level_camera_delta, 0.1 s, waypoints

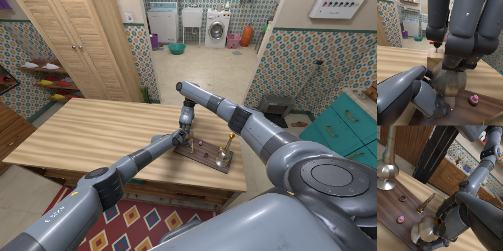R -3 599 495, -1 100 -1, -33 -1 -94, 20, tips 16 28 123, 25 64 124, 6 65 124, -13 40 64. L -12 711 496, 69 73 1, 8 -6 -99, 25, tips 20 -18 124, 26 -75 125, 6 -44 70, -13 -41 62. Base. Camera 738, 0 75 66, 100 0 0

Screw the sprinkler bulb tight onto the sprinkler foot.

R500503504500500499500t500501500i500501500m500500500r500500500 L498512496497500501484t497491499i499508499m500500500r500500501 B500500500
